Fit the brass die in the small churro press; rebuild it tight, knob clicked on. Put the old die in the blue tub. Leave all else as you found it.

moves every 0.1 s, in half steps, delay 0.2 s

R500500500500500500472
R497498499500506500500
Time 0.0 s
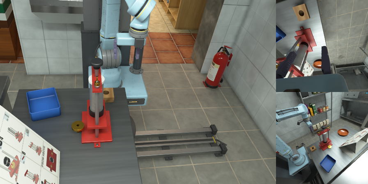C540 R511634457499600500599501517072e481582532

R495494498500516500500
R490488496500530500500
R486482493500544500500
R482480492500554500500
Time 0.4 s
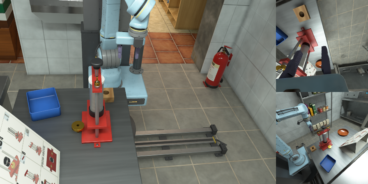C540 R510633456499600500600501508046e481582532

R482480492500558500500
R481478490500558500500
R481478490502558499500
R479478491500560500500
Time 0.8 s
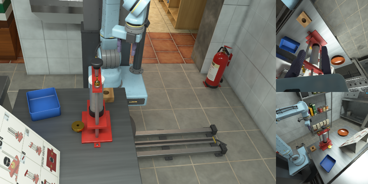C540 R506628455499600500595500468044e481582532

R480476493500560500500
R482476492500560500500
R481478490500560500500
R481480490500560500500
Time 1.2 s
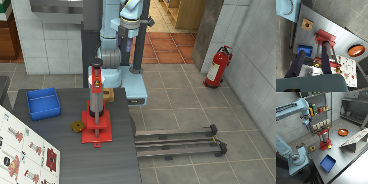C540 R502623453500600500571500430044e481582531

R478480489500560500500
R473482487502560499500
R468484485500558500500
R458488482500558500500
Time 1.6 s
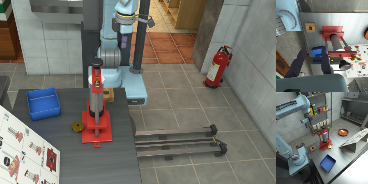C540 R497619451500600500533500406044e481582530

R450494479500560500500
R442498474500558500500
R433502469500560500500
R433504469500556500500
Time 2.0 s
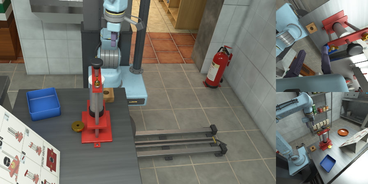C540 R488617446500600500488500401044e481582527

R436506470500552500500
R448504478500540500500
R465504484500528500500
R482502492498516501500
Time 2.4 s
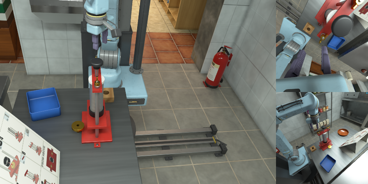C540 R474617440500600501450501414044e480583520

R492500497
hold
hold
R502502499
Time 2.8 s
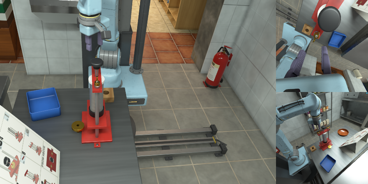C540 R470618438500600500441500419044e479583518

R503514501
R503530501
R504548500502498499500
R506558498
R505552496
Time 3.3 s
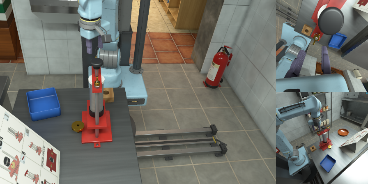C540 R471622439500600500442500419044e479583519

R505536496
R514518492
R524506490
R527500493
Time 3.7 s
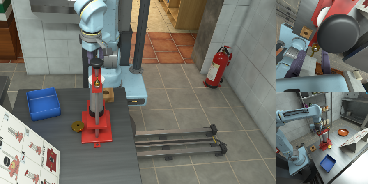C540 R472632438500600501442501418044e479583519

R529500497
R528500504
R522500513
R518498518
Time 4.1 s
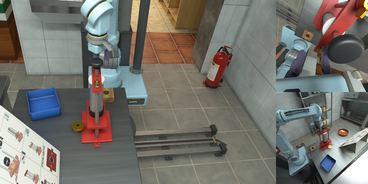C540 R477632436500600501442500418044e480583518

R515498522
R507500527
R499500529
R486498529
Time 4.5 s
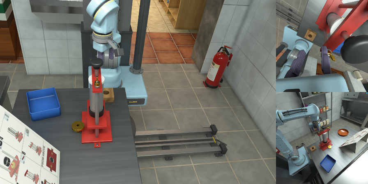C540 R481632440500600500442500418044e480583521

R475498528
R462500518
R455500501
R461500479
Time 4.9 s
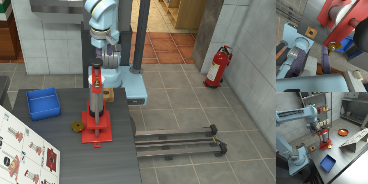C540 R477632446500600500442501418044e480582527

R475500465
R495500457
R516500459
R534500471
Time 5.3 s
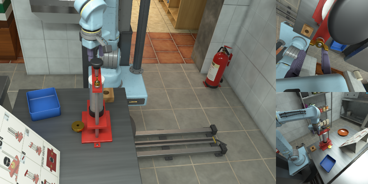C540 R471632441500600501442501418044e479582524

R543500485
R543500506
R534500525
R518498538
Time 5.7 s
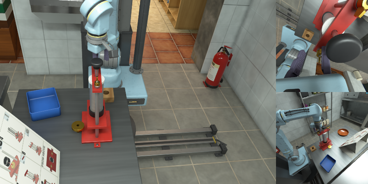C540 R478632436500600501442501418044e480583518

R501498545
R476498538
R461500527
R455500507
